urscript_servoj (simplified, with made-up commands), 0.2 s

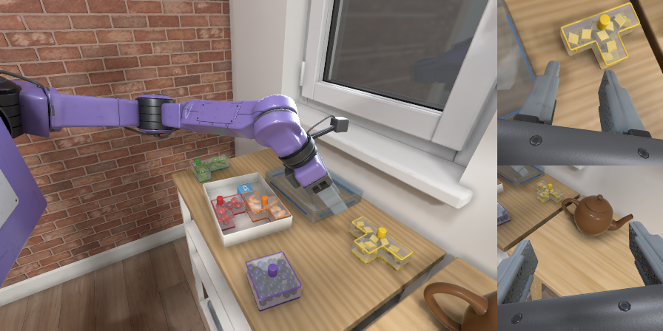R joints 137 114 74 111 -31 -80 140, 443 -438 318, 70 61 -37, 72 -60 35, 94. L joints 73 25 108 87 27 81 16, 657 35 108, 58 -22 -79, -36 -93 0, 42. Torso joints 624. Base. Camera 365 -286 425, 27 82 -51, 95 -32 -1
right: servoj([2.3852, 1.9976, 1.2830, 1.9376, -0.5409, -1.4015, 2.4490])
right: rq_move(0)
left: servoj([1.2682, 0.4417, 1.8895, 1.5100, 0.4737, 1.4195, 0.2754])
left: rq_move(142)
set_torso([0.624])
set_base([0.000, 0.000, 0.0000])

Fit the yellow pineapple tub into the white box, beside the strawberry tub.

right: servoj([2.3856, 1.9979, 1.2823, 1.9365, -0.5390, -1.4020, 2.4473])
left: servoj([1.3208, 0.1929, 1.8568, 1.1746, 0.3648, 1.4128, 0.4183])
set_base([0.000, 0.000, -0.0003])
